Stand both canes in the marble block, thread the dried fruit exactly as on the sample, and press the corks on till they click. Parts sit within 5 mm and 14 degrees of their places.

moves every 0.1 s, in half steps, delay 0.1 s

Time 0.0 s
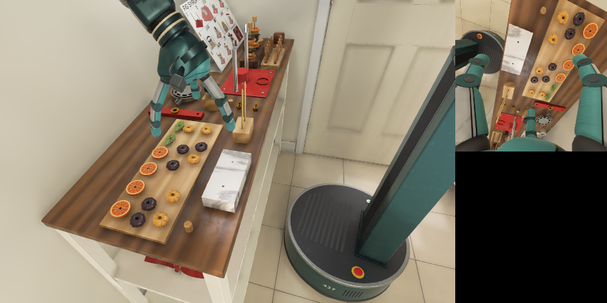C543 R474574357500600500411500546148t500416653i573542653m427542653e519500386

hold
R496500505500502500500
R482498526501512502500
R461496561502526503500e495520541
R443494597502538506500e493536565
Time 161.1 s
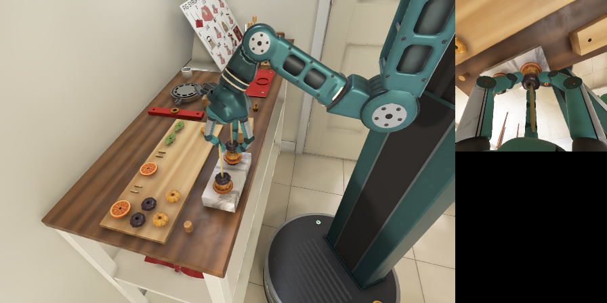C543 R493605366500600500595500532031t500476652i521512652m480512652e568569351

Ri494495497m505494497
Ri494495497m505494497
Ri494495498m505495498
Rt500504498i496496498m504496498
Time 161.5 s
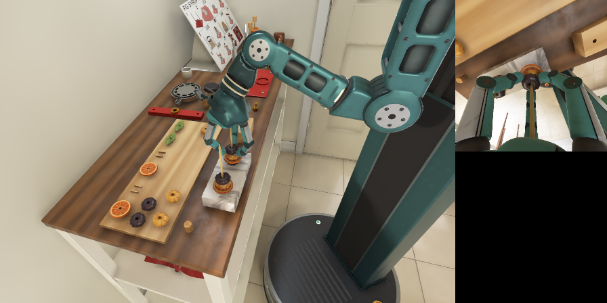C543 R492606365500600500595500532031t500476652i521512652m480512652e568569351

R498498501t500501500i499499500m501499500
R498496501t500499500i501500500m499500500
R500484500t500499500i501501500m499501500
R500468500t500498500i502501500m498501500
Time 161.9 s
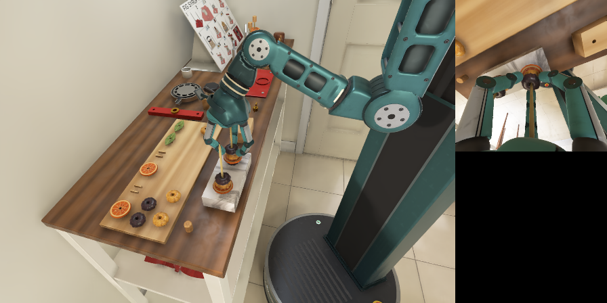C543 R492605366500600500595500532034t500474652i522513652m479512652e568569351

R500444500t500498500m498501500
R500424500t500495500i505503500m495503500
R496412498m495503500
R488412494500498500500
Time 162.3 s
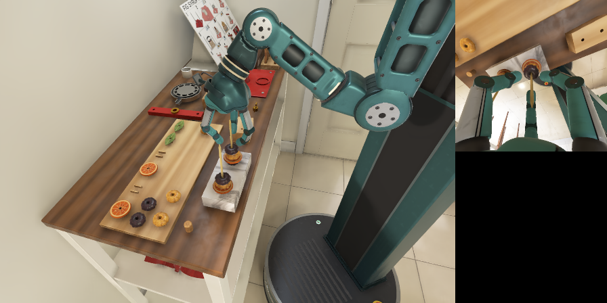C543 R492592366499600500595501532041t500471652i525514652m476514652e561569353

R466432481500496500500t500498500i502501500
R443460467499494498500
R426490458499490498500t500499501
R417516452500490500500
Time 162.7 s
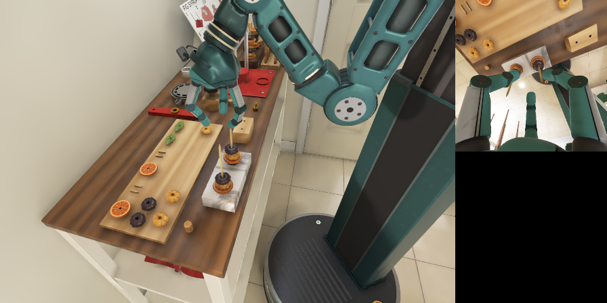C543 R483579361500600500594500535047t500468652i527516652m473516652e545567356

R419540451500490500500m499500500
R424556454500490500500
R426564458500490503500
R427566459500490503500
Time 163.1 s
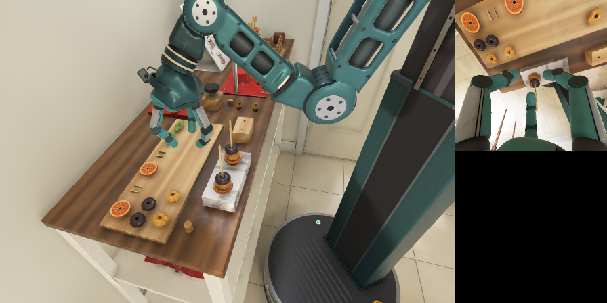C543 R466588351501600500590499543048t500468653i527516652m472516652e537564354

R427568459500490503500
R430566460500490503500
R435560463500490503500
R443552467500492503500
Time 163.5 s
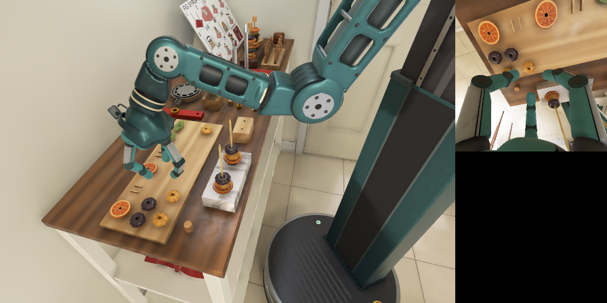C543 R450602342500600500587499549048t500468653i527516652m472516652e528561351

R459540478
R475526486498498501500
R488512494498498501500
R496506498
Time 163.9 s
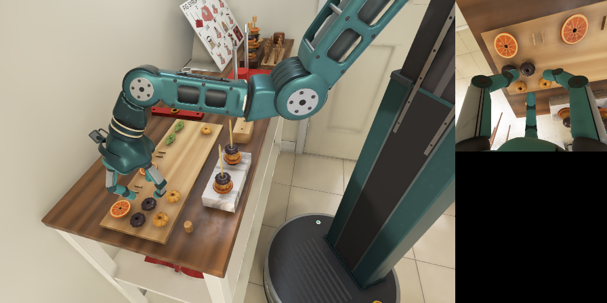C543 R442610338501600500585500552048t500468653i527516652m472516652e523558350

hold
hold
hold
R496512501t500502500i498499500m501499500
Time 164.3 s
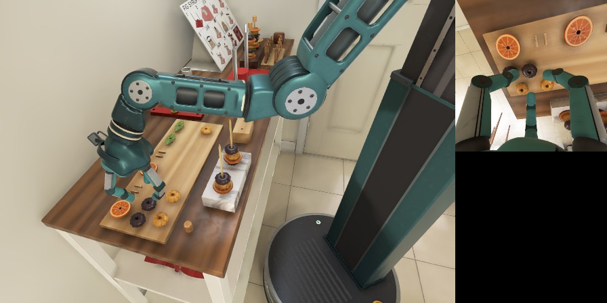C543 R442610338500600500585500552048t500468653i527516652m472516652e523558350

R496526501t500506498i494497498m506497498
R496536501t500502500i499499500m501500500
R496542501m500500501
R497538500
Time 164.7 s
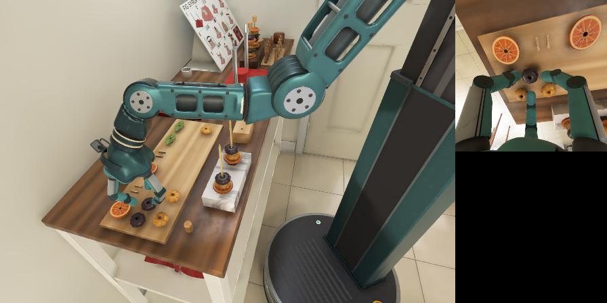C543 R441617338500600500585500552042t500471652i525514652m474515652e522557350

R500530500
hold
hold
hold
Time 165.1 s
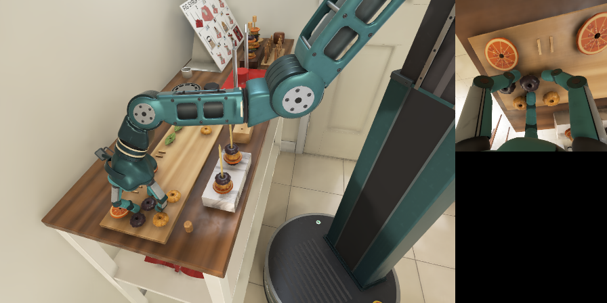C543 R441621338500600500585500552044t500470653i526515652m473515653e522557350

R500502500t500503500i498499500m503498500
Rt500505500i496498500m505497500
Rt500505500
Rt500505500i496498500m505497500
Rt500506500i496498500m505497500
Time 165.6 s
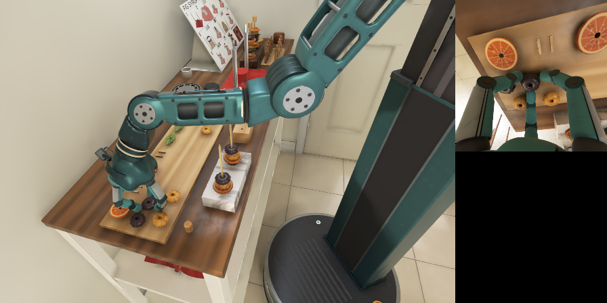C543 R441621338500600500585500552035t500475653i522513652m477513653e522557350

Ri496498500m505497499
Rt500502499i499499500m503498499
Rt500504498i494497498m507496497
R500500500t500507496i491495495m510494495
R500486500i491495496
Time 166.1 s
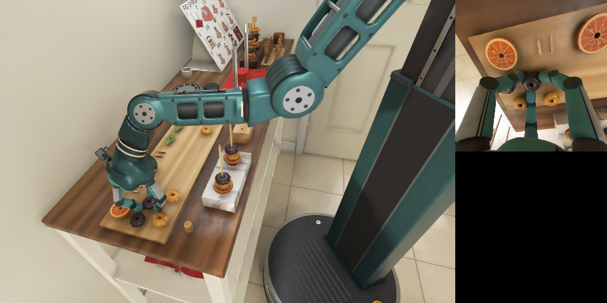C543 R441621338500600500585500552032t500477653i521512653m478513653e522557350

R501470502t500507497m509495496
R509452508500502500500
R522440519500504500500
R538436531500506500500
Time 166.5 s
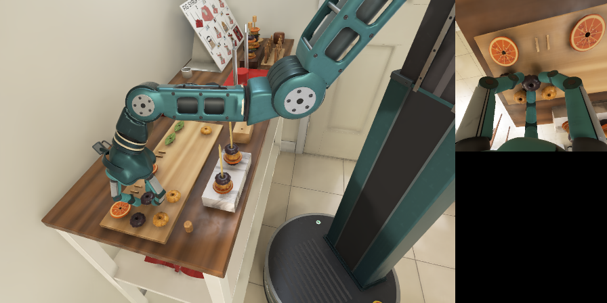C543 R442613339500600500586501551030t500478652i520512652m479512652e525559351

R553440545502508499500
R559442553502510499500
R561440555499512498500
R561440555499512498500
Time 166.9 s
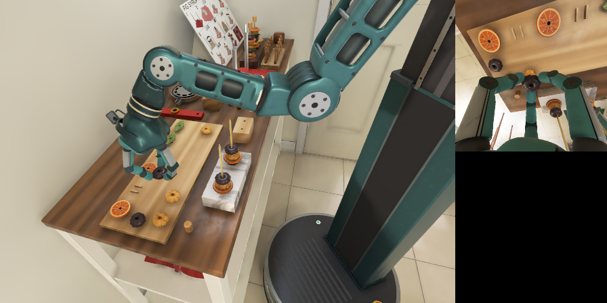C543 R454600349499600500589501546030t500478652i520512652m479512652e534563354

R562442553500512497500
R562442553502512499500
R559442553502512499500
R553446548500510497500
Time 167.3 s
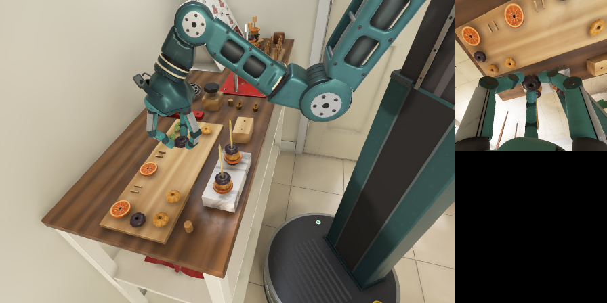C543 R467587360499600500593501537030t500478652i520512652m479512652e540565357

R545454541500508497500
R531468529
R519482518500504497500
R510490510
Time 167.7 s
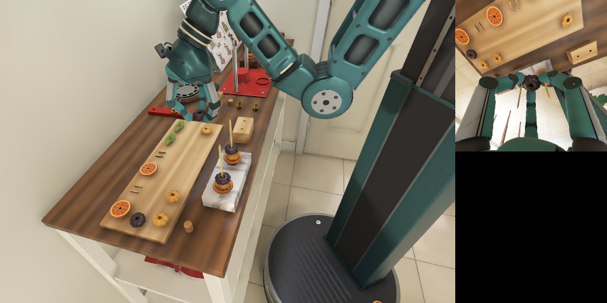C543 R476579368499600500594501533030t500478652i520512652m479512652e540565359

R505494504
R501498502500500500500
hold
R500500500
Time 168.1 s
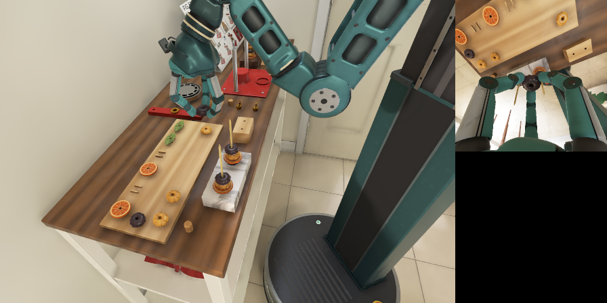C543 R478578369500600500595500532030t500478652i520512652m479512652e540565360

hold
hold
R512500499
R525500496
R541500495
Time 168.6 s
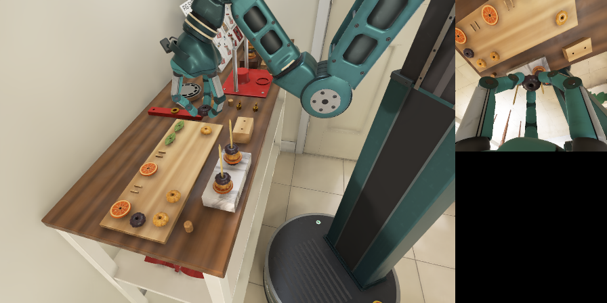C543 R480578368500600500595500532030t500478652i520512652m479512652e542566359

R550500493
R550500493
R541502495
R528506497
